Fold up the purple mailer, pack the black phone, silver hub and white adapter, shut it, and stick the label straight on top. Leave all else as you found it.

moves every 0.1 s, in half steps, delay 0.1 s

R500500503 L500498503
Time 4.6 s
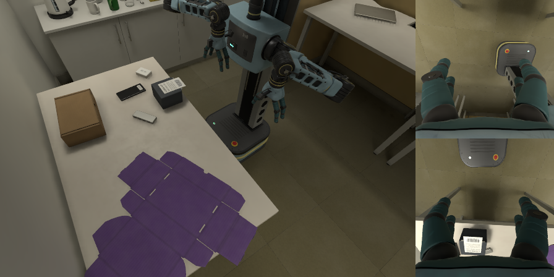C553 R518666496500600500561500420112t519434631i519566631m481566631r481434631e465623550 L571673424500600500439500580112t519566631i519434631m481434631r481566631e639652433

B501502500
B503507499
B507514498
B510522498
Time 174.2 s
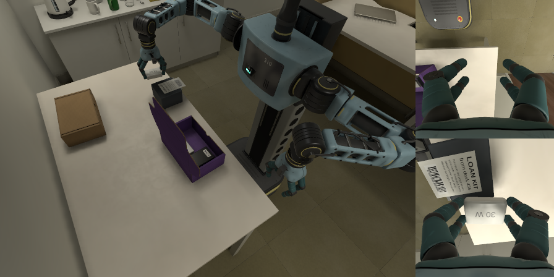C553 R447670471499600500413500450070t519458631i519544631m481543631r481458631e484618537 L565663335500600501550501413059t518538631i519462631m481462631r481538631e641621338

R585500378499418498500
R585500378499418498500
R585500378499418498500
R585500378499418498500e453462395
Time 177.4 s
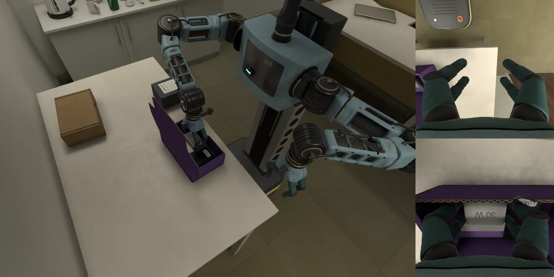C553 R494696401500600500559500419070t519458631i519545631m481544631r481457631e469618470 L566663335500600501550501413059t518538631i519462631m481462631r481538631e641621338

Rt500497500i500503500m500504500r500497500
Rt500498500i500503500m500503500r500498500
R502498503
Rt500498500i500499500m500499500
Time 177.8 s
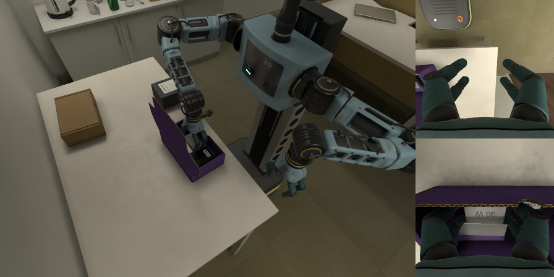C553 R494698401500600500559500419076t519455631i519547631m481547631r481455631e469618470 L565663335500600501550501413059t518538631i519462631m481462631r481538631e641622338

Ri500499500m500499500
hold
hold
Rm500501500
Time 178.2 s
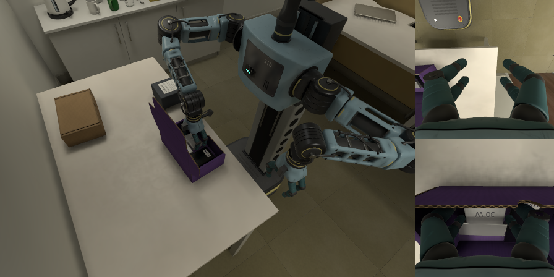C553 R494698401500600500559500419078t519453631i519547631m481547631r481454631e469618470 L565663335500600501550501413059t518538631i519462631m481462631r481538631e641622338

hold
R499500506
hold
hold
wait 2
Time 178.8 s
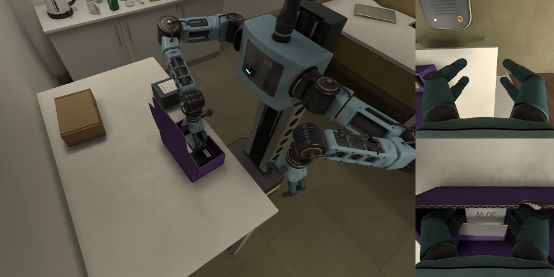C553 R494698402500600500559500419078t519453631i519547631m481547631r481454631e469618470 L565663335500600501550501413059t518538631i519462631m481462631r481538631e641622338

R501458502 L463486521509496506500t500488500i500512500m500512500r500488500
R501416502 L425472540517490510500
R500382503 L391460555525488513500t500488500i500512500m500512500r500488500
R495374506499500498500t500506500i500494500m500495500r500505500e501444527 L379456562528486514500t500489500i500512500m500512500r500488500
R477378530491502492500t500512500i500488500m500489500r500511500e492454569 L377456563529486515500t500492498i500512497m500512497r500488497
